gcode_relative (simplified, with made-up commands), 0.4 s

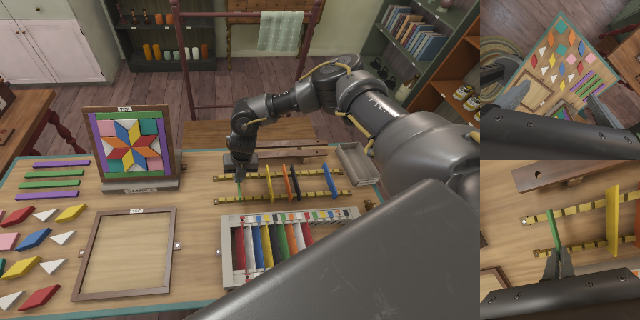R 531 -214 96, 2 3 -100, -38 -92 -4, 5. L 640 518 430, -2 -1 -100, 99 12 -2, 110. Camera 142 7 803, 52 -30 -80, -46 -89 3

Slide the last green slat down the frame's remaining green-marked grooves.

T1 G91 G1 X-78.9 Y-42.9 Z2.7 A7.1 B-4.4 C-0.1 S0.0
T2 G91 G1 X-0.2 Y-0.4 Z0.0
